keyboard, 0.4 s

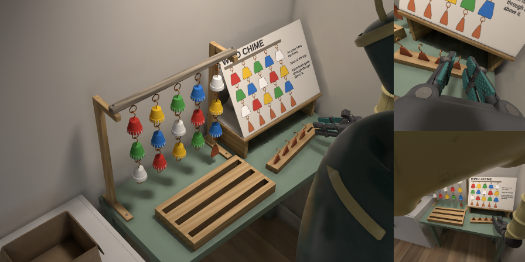R 461 1285 1504, -70 42 57, 63 1 78, 26. Camera 1403, 0 66 75, 100 -1 0

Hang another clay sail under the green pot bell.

> a3 f7 w3
